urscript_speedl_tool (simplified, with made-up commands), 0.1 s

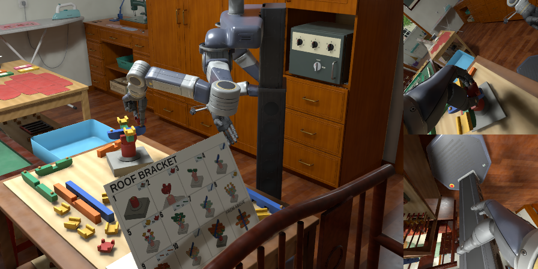R 89 844 1937, 27 13 -96, 35 91 22, 96, tips 15 -12 123, 21 106 124, 4 106 125, -13 107 122, -28 104 102. L -242 618 1579, 0 100 2, 36 2 -93, 31, tips 15 -23 125, 24 -70 125, 6 -69 125, -10 -43 56, -22 -42 51. Base. Camera 1606, -1 40 92, 100 3 0

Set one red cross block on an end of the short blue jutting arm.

right: speedl(in_tool([0.000, 0.000, 0.000, 0.00, 0.00, 0.00]), a=5)
right: rq_move(0)
right: set_thumb([0.000, 0.000, 0.000])
right: set_index([0.000, 0.000, 0.000])
right: set_middle([0.000, 0.000, 0.000])
right: set_ring([0.000, 0.000, 0.000])
right: set_little([0.000, 0.000, 0.000])
left: speedl(in_tool([-0.001, 0.000, 0.038, 0.00, 0.00, 0.00]), a=5)
left: rq_move(211)
left: set_thumb([0.000, 0.000, 0.000])
left: set_index([0.000, 0.000, 0.000])
left: set_middle([0.000, 0.000, 0.000])
left: set_ring([0.000, 0.000, 0.000])
left: set_little([0.000, 0.000, 0.000])
set_base([0.000, 0.000, 0.00])
